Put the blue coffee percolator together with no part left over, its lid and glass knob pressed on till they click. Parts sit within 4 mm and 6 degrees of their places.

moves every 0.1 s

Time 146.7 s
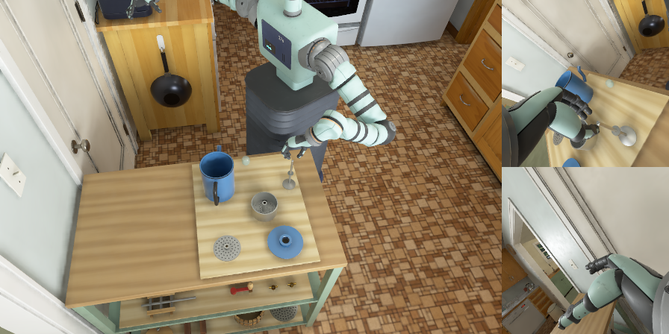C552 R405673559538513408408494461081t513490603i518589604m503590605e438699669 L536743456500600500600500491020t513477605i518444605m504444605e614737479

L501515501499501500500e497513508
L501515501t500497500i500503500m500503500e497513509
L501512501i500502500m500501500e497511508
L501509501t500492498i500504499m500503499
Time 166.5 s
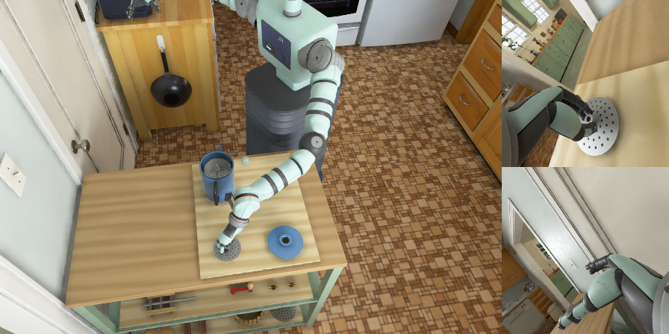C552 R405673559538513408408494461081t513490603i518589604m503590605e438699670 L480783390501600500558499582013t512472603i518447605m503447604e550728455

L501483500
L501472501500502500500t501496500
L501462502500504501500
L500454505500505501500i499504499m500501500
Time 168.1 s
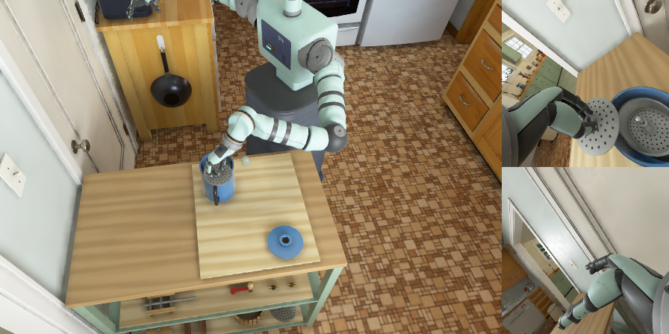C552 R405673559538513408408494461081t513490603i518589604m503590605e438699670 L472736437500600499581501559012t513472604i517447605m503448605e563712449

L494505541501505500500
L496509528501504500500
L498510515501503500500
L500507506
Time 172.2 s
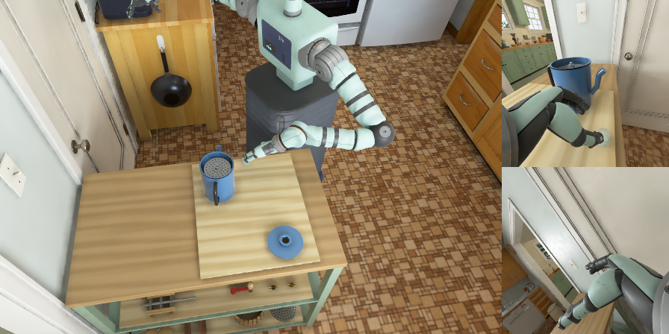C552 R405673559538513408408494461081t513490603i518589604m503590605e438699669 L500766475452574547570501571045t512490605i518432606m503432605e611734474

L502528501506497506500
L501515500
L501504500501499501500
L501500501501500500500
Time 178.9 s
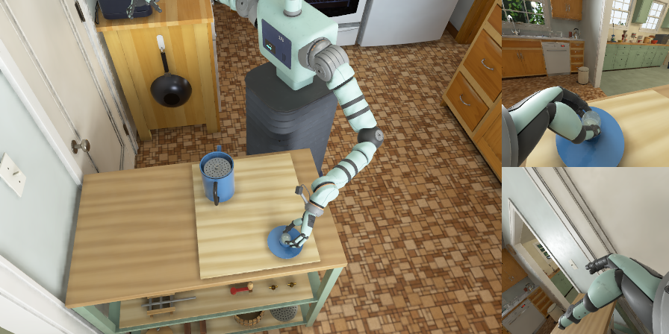C552 R405673560538512408408494461081t513490603i518589604m503590605e438699669 L530777396428568488483498598024t515479604i518442605m503442604e607745479

L500509500501500499500
hold
L500508500
hold
L500506500
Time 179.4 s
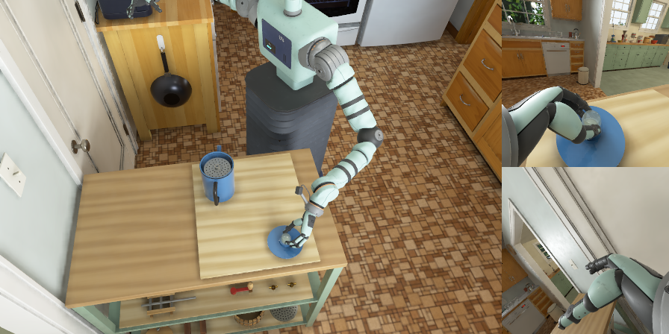C552 R405673560538512408408494461081t513490603i518589604m503590605e438699669 L530777396428568488483498598024t515479604i519442605m503442604e607746479

L500500500
L500491500
L499476500501501500500
L498461502500503500500
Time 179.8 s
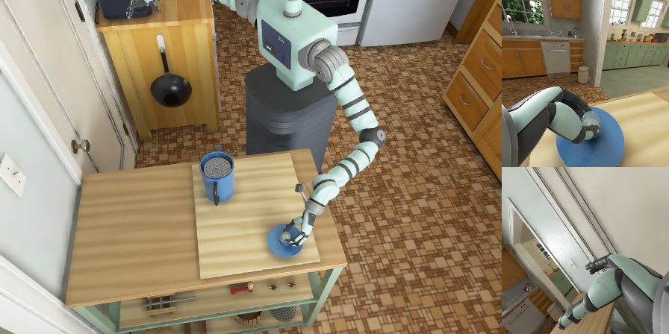C552 R405673558538513408408494461081t513490603i518589604m503590605e438699669 L530771395428569490484497599024t513479604i518442605m503442605e608743478

L495453508499505500500
L489449513499506500500e510472487
L481453518500507500500
L475460523500507501500
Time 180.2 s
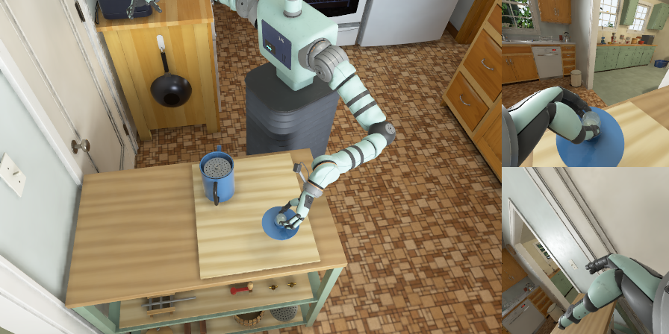C552 R405673559538513408408494461081t513490603i518589604m503590605e438699669 L523750402428569496493498600024t513479604i518442605m503442605e612732473

L470466527500506501500
L467471530500506500500t504472489m501510497
L466476533500506500500
L465479534499506501500
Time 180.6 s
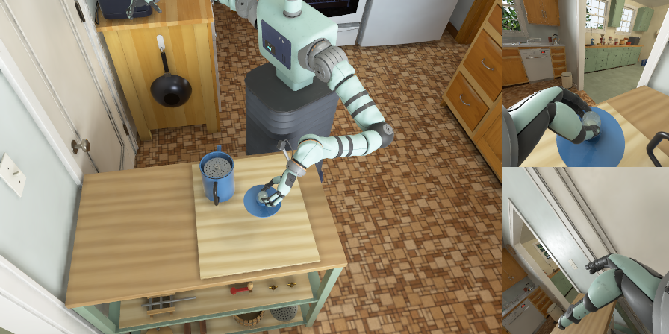C552 R405673559538513408408494461081t513490603i518589604m503590605e438699669 L508739415427569502501499600024t514479604i518442605m503442605e608728467

L463483535499506501500
L463485535500506500500
L463486535500506500500
L463487535500506501500
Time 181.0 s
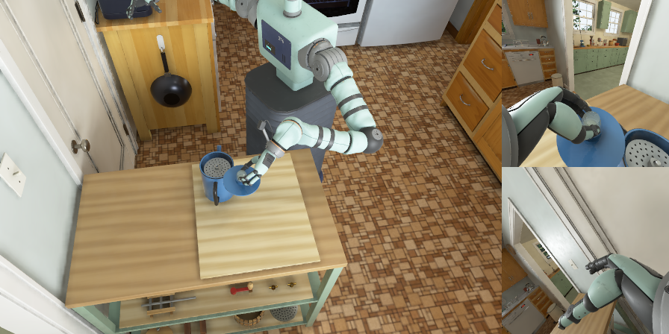C552 R405673559538513408408494461081t513490603i518589604m503590605e438699669 L491733431428569507510500600024t514479604i518442605m503442605e597727461

L463488535500506501500
L463489535500506500500
L466493532500506500500
L471498528500506501500
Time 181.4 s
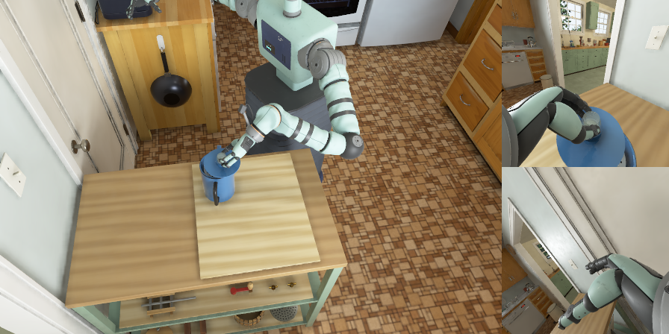C552 R405673559538513408408494461081t513490603i518589604m503590605e438699669 L475730445429569513518500598024t514479604i518442605m503442605e581728456

L481505519500504501500
L491509510500503501500
L498506504
hold
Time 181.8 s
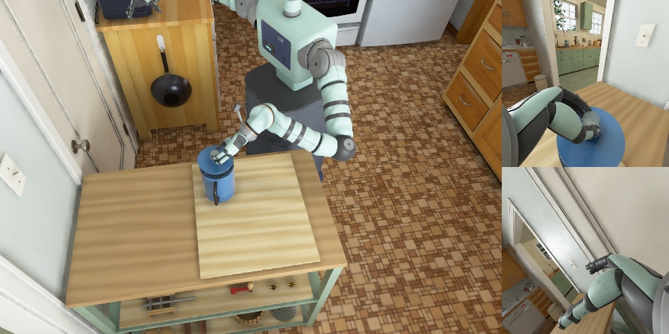C552 R405673559538513408408494461081t513490603i518589604m503590605e438699670 L470734450428568516522500598024t514479604i518442605m503442605e576732456

hold
hold
L501503500500500499500
L502508499500500498500
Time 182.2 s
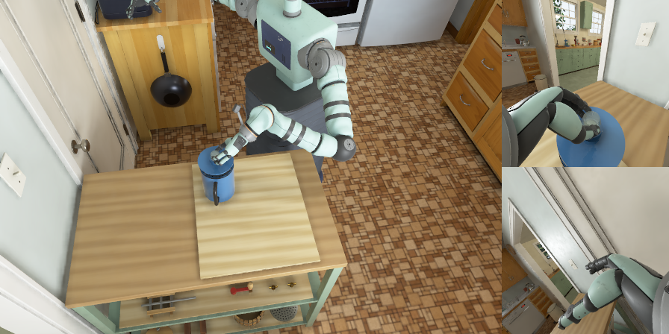C552 R405673559538513408408494461081t513490603i518589604m503590605e438699670 L471735449429569516522500598024t514479604i518442605m503442605e576733457

L502508499
L502506500500500499500
L502505501
L501504501t504472489
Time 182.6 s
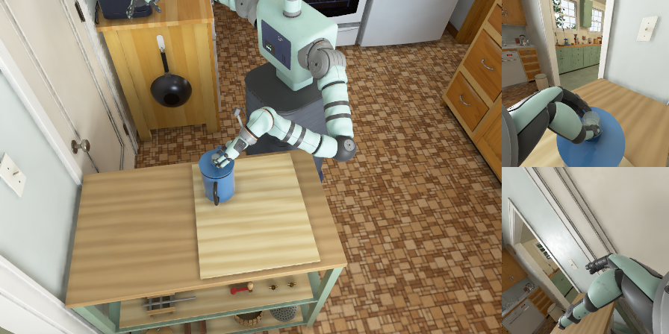C552 R405673559538513408408494461081t513490603i518589604m503590605e438699670 L471738449430570516522499598024t514479604i518442605m503442605e577734457

L501505500
L501507500
L501507500
L501510500
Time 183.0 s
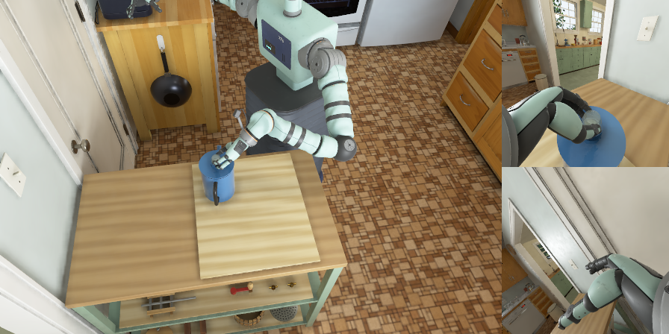C552 R405673560538512408408494461081t513490603i518589604m503590605e438699669 L471740449430569516522500598024t516479604i519442605m503442605e577735458

hold
L500509500t499473490
hold
hold
L500505500
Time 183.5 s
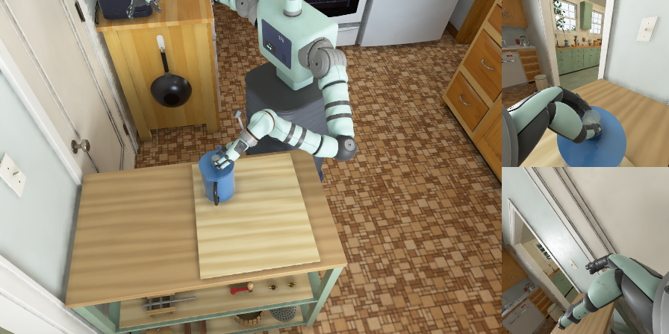C552 R405673560538512408408494461081t513490603i518589604m503590605e438699669 L471740449429569515522501598024t517479604i519442605m504442605e577736458

L500501500
L500498500
L500496500
hold
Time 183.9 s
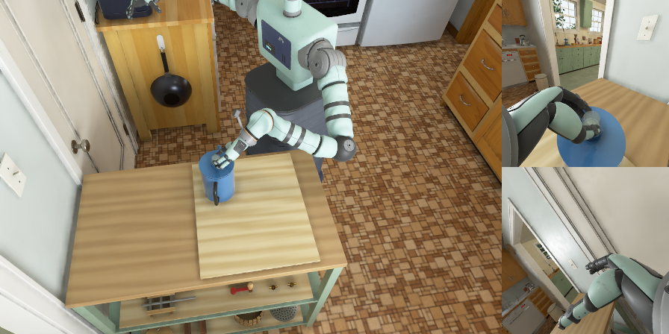C552 R404673559538513408408494461081t513490603i518589604m503590605e438699669 L471740449430570516522500598024t515479604i518442605m503442605e577735458

Lt502472489
hold
hold
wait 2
L501497502
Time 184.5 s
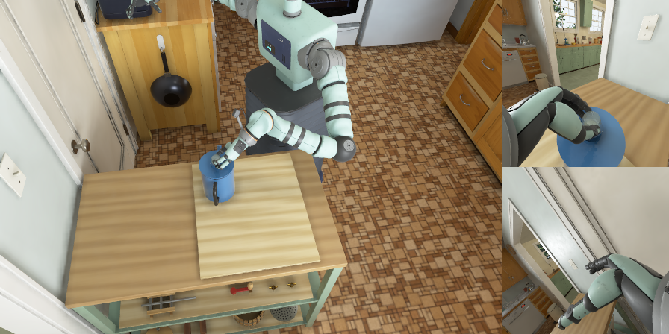C552 R405673559538513408408494461081t513490603i518589604m503590605e438699670 L471739449430570516522499598024t514479604i518442605m503442605e577735458

hold
hold
Lt504472489
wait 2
L501498501
L501499501t504479493i499513496m501508497
Lt501493498i500505499m500503499
Lt500501500i500499500m500499500
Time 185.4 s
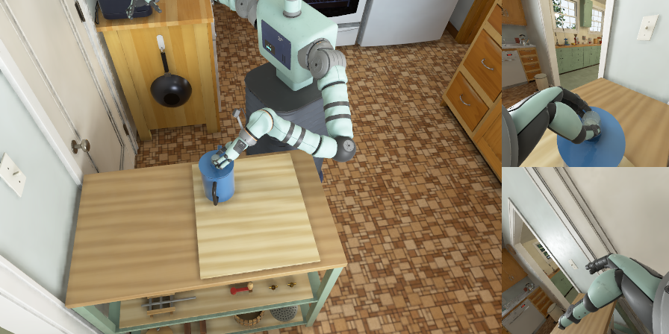C552 R405673559538513408408494461081t513490603i518589604m503590605e438699670 L471739449430570516522500598025t514479604i518441605m503441605e577735458

Li500499500m500499500
Lt500502500i500499500m500498500
Lt500502500i500498500m500498500
Lt500507500i500495500m500494500
Lt499507500i499492500m501493500
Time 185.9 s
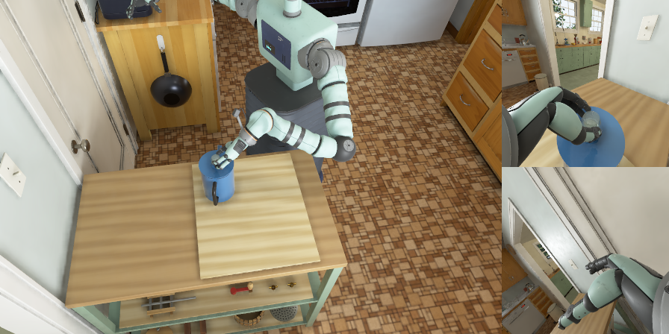C552 R405673559538513408408494461081t513490603i518589604m503590605e438699669 L471739449430570516522500598032t514483604i518438605m503438605e577735458

Li499494500m501495500
Lt499502500i500498500m501499500
L502498500i500501500
L506493499
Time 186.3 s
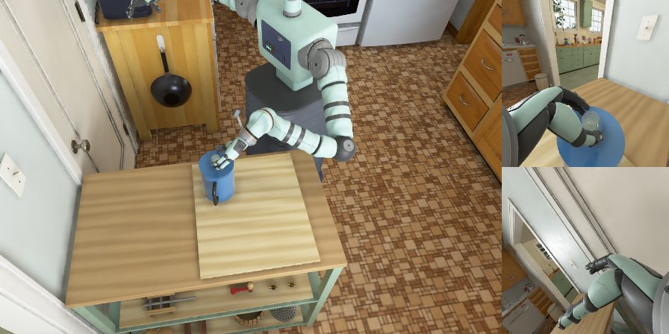C552 R405673559538513408408494461081t513490603i518589604m503590605e438699669 L471739449430570516522499598042t513488604i518433605m504433605e577735458

L511486498t500503500i500498500m500497500
L516477497t500505500i500495500m500495500
L520470496
L521466496
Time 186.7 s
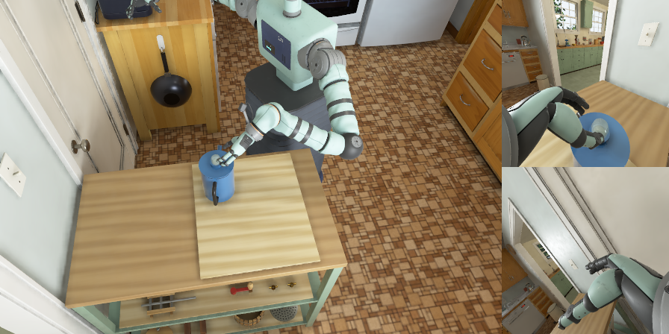C552 R405673559538513408408494461081t513490603i518589604m503590605e438699669 L477730448430570516522500598049t513491604i518430605m504430605e582728456

L520465496
L515471497
L510480498
L505490499
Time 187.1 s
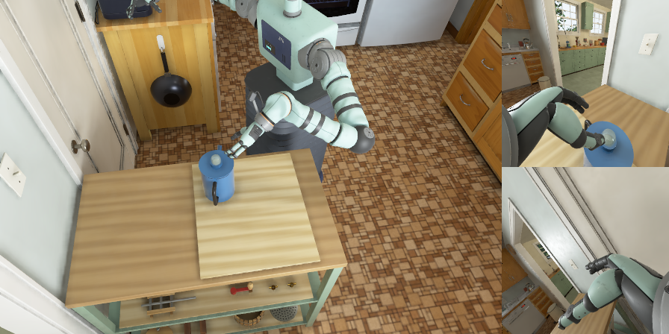C552 R405673559538513408408494461081t513490603i518589604m503590605e438699669 L484718446430570516522500598051t513493604i518429605m504429605e588718454

L502496500
hold
hold
hold
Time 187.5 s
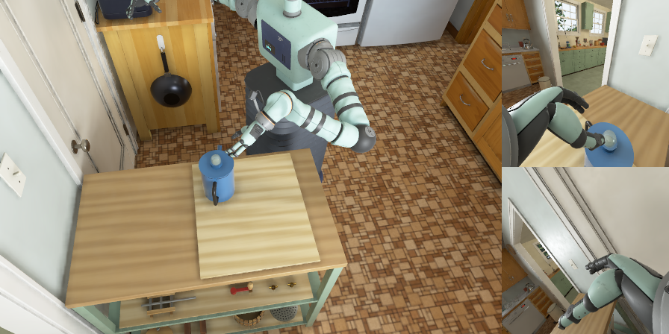C552 R405673559538513408408494461081t513490603i518589604m503590605e438699669 L484718446430570516522499598051t513493604i518429605m504429605e588718454

hold
hold
hold
hold
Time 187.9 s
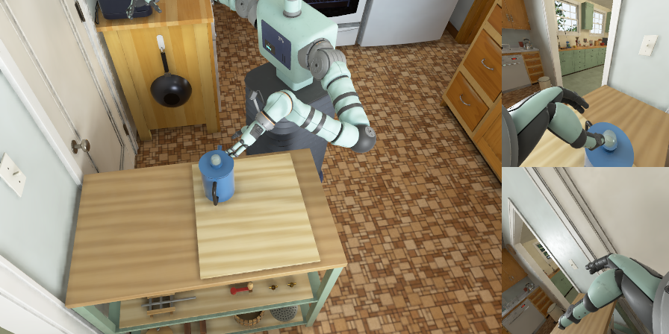C552 R405673559538513408408494461081t513490603i518589604m503590605e438699669 L484718446430570516522499598051t513493604i518429605m504429605e588718454

done
